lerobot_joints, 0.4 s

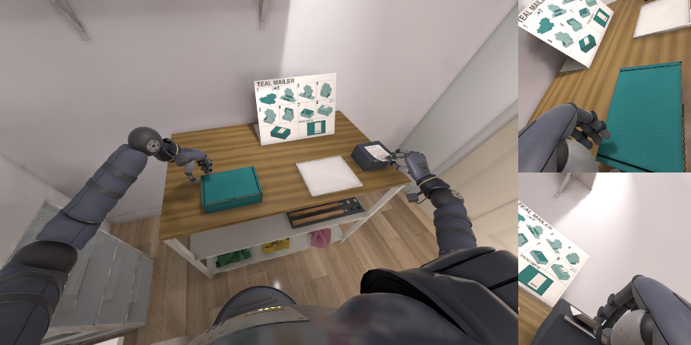R joints -10 41 38 66 135 -43 -98, 480 -661 915, 82 -2 -57, 57 0 82, 0, tips 15 41 123, 22 51 125, 4 52 124, -12 49 122, -28 50 110. L joints 51 30 -47 96 62 -79 0, 554 88 940, -12 1 -99, -65 76 9, 40, tips 15 -19 124, 21 -75 125, 4 -75 126, -13 -75 122, -28 -77 109. Torso joints 716. Base. Head -14 50. Camera 125 -19 1423, 62 -16 -77, -24 -97 0
{"right_j1.pos": -9.7, "right_j2.pos": 40.9, "right_j3.pos": 37.9, "right_j4.pos": 66.1, "right_j5.pos": 134.8, "right_j6.pos": -43.1, "right_j7.pos": -97.8, "right_grip.pos": 0, "right_thumb_x.pos": 15.5, "right_thumb_y.pos": 40.7, "right_thumb_z.pos": 123.2, "right_index_x.pos": 21.6, "right_index_y.pos": 51.2, "right_index_z.pos": 125.3, "right_middle_x.pos": 4.1, "right_middle_y.pos": 51.6, "right_middle_z.pos": 124.2, "right_ring_x.pos": -12.1, "right_ring_y.pos": 49.2, "right_ring_z.pos": 121.6, "right_little_x.pos": -27.5, "right_little_y.pos": 49.5, "right_little_z.pos": 109.6, "left_j1.pos": 51.3, "left_j2.pos": 30.1, "left_j3.pos": -47.4, "left_j4.pos": 95.7, "left_j5.pos": 62.5, "left_j6.pos": -78.6, "left_j7.pos": -0.4, "left_grip.pos": 42, "left_thumb_x.pos": 14.5, "left_thumb_y.pos": -19.4, "left_thumb_z.pos": 124.1, "left_index_x.pos": 21.2, "left_index_y.pos": -74.7, "left_index_z.pos": 125.5, "left_middle_x.pos": 4.3, "left_middle_y.pos": -74.5, "left_middle_z.pos": 125.5, "left_ring_x.pos": -12.6, "left_ring_y.pos": -75.4, "left_ring_z.pos": 121.8, "left_little_x.pos": -27.9, "left_little_y.pos": -77.3, "left_little_z.pos": 109.1, "t1.pos": 716.3, "forward.pos": 0.0, "left.pos": 0.0, "turn_left.pos": 0.0, "pan.pos": -14.0, "tilt.pos": 50.0}

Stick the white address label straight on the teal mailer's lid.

{"right_j1.pos": -12.2, "right_j2.pos": 46.7, "right_j3.pos": 36.0, "right_j4.pos": 72.1, "right_j5.pos": 135.6, "right_j6.pos": -36.5, "right_j7.pos": -90.2, "right_grip.pos": 0, "right_thumb_x.pos": 17.1, "right_thumb_y.pos": 57.6, "right_thumb_z.pos": 116.9, "right_index_x.pos": 19.3, "right_index_y.pos": 38.6, "right_index_z.pos": 120.4, "right_middle_x.pos": 4.7, "right_middle_y.pos": 48.0, "right_middle_z.pos": 122.7, "right_ring_x.pos": -11.6, "right_ring_y.pos": 46.2, "right_ring_z.pos": 120.2, "right_little_x.pos": -27.6, "right_little_y.pos": 49.4, "right_little_z.pos": 109.6, "left_j1.pos": 51.3, "left_j2.pos": 30.1, "left_j3.pos": -47.4, "left_j4.pos": 95.6, "left_j5.pos": 62.5, "left_j6.pos": -78.6, "left_j7.pos": -0.5, "left_grip.pos": 42, "left_thumb_x.pos": 14.6, "left_thumb_y.pos": -19.1, "left_thumb_z.pos": 124.1, "left_index_x.pos": 21.2, "left_index_y.pos": -74.9, "left_index_z.pos": 125.5, "left_middle_x.pos": 4.3, "left_middle_y.pos": -74.5, "left_middle_z.pos": 125.6, "left_ring_x.pos": -12.6, "left_ring_y.pos": -75.9, "left_ring_z.pos": 121.7, "left_little_x.pos": -27.9, "left_little_y.pos": -77.2, "left_little_z.pos": 109.0, "t1.pos": 716.1, "forward.pos": -0.1, "left.pos": 0.0, "turn_left.pos": 0.0, "pan.pos": -13.9, "tilt.pos": 49.9}
